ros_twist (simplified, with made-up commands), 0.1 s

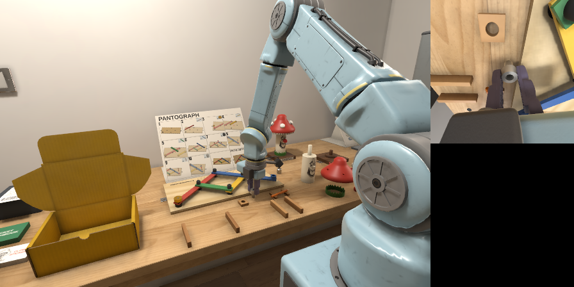R 48 -428 33, 0 0 -100, 25 -97 0, 20. Base. Camera 377 144 403, -30 -91 -29, -94 33 -5

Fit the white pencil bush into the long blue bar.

twist: {linear: {x: -0.023, y: -0.010, z: 0.073}, angular: {x: 0.00, y: 0.00, z: 0.00}}
gripper: {position: 0.000}
cmd_vel: {linear: {x: 0.000, y: 0.000}, angular: {z: 0.00}}
